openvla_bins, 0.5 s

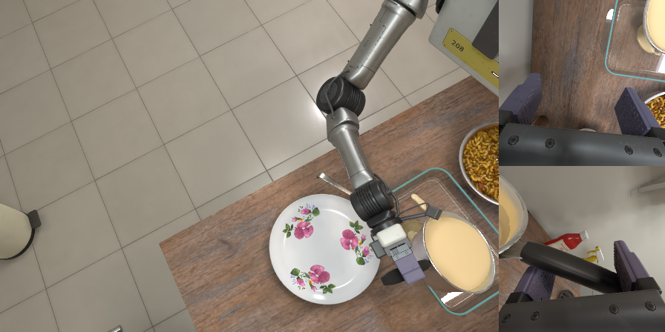R 338 225 864, 40 86 -33, -33 -20 -92, 75. L 689 219 795, -14 60 79, -44 -75 49, 94. Camera 1178, -11 -36 -93

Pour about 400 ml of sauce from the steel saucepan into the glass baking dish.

143 112 108 116 99 141 195 128 128 128 128 128 128 255
